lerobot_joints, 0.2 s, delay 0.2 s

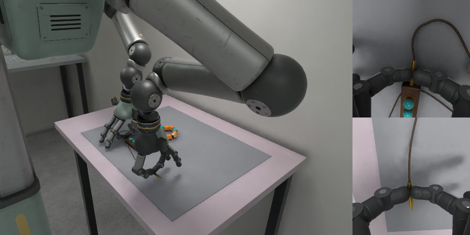R joints 41 48 -95 137 -84 -56 171, 203 -192 37, 6 0 -100, 99 9 6, 0, tips 0 -11 129, 23 80 144, 0 6 131, -23 80 144. L joints 74 15 -123 113 -62 -17 5, 265 71 9, -18 3 -98, 98 1 -18, 0, tips 0 10 129, 23 -78 145, 0 -6 132, -23 -79 145. Torso joints 889. Base. Camera -137 -668 487, 60 67 -43, 75 -66 2
{"right_j1.pos": 41.3, "right_j2.pos": 48.4, "right_j3.pos": -94.9, "right_j4.pos": 136.5, "right_j5.pos": -83.6, "right_j6.pos": -56.0, "right_j7.pos": 171.2, "right_grip.pos": 0, "right_thumb_x.pos": 0.0, "right_thumb_y.pos": -10.8, "right_thumb_z.pos": 128.7, "right_index_x.pos": 23.0, "right_index_y.pos": 80.3, "right_index_z.pos": 143.9, "right_middle_x.pos": 0.0, "right_middle_y.pos": 6.3, "right_middle_z.pos": 130.8, "right_ring_x.pos": -23.0, "right_ring_y.pos": 79.9, "right_ring_z.pos": 144.2, "left_j1.pos": 74.5, "left_j2.pos": 14.9, "left_j3.pos": -122.8, "left_j4.pos": 112.5, "left_j5.pos": -61.7, "left_j6.pos": -17.3, "left_j7.pos": 5.5, "left_grip.pos": 0, "left_thumb_x.pos": 0.0, "left_thumb_y.pos": 10.3, "left_thumb_z.pos": 129.3, "left_index_x.pos": 23.0, "left_index_y.pos": -78.1, "left_index_z.pos": 144.8, "left_middle_x.pos": 0.0, "left_middle_y.pos": -5.5, "left_middle_z.pos": 131.8, "left_ring_x.pos": -23.0, "left_ring_y.pos": -78.9, "left_ring_z.pos": 144.8, "t1.pos": 889.3, "forward.pos": 0.0, "left.pos": 0.0, "turn_left.pos": 0.0}

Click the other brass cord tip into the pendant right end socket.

{"right_j1.pos": 62.2, "right_j2.pos": 42.7, "right_j3.pos": -113.3, "right_j4.pos": 135.5, "right_j5.pos": -73.1, "right_j6.pos": -45.1, "right_j7.pos": 139.3, "right_grip.pos": 0, "right_thumb_x.pos": 0.0, "right_thumb_y.pos": 1.1, "right_thumb_z.pos": 120.8, "right_index_x.pos": 23.0, "right_index_y.pos": 88.2, "right_index_z.pos": 139.9, "right_middle_x.pos": 0.0, "right_middle_y.pos": -13.2, "right_middle_z.pos": 117.4, "right_ring_x.pos": -23.0, "right_ring_y.pos": 89.1, "right_ring_z.pos": 138.8, "left_j1.pos": 74.4, "left_j2.pos": 14.9, "left_j3.pos": -122.9, "left_j4.pos": 112.4, "left_j5.pos": -61.6, "left_j6.pos": -17.4, "left_j7.pos": 5.4, "left_grip.pos": 1, "left_thumb_x.pos": 0.0, "left_thumb_y.pos": 12.4, "left_thumb_z.pos": 129.6, "left_index_x.pos": 23.0, "left_index_y.pos": -78.1, "left_index_z.pos": 144.7, "left_middle_x.pos": 0.0, "left_middle_y.pos": -7.3, "left_middle_z.pos": 132.1, "left_ring_x.pos": -23.0, "left_ring_y.pos": -79.2, "left_ring_z.pos": 144.6, "t1.pos": 890.1, "forward.pos": 0.0, "left.pos": 0.0, "turn_left.pos": 0.0}
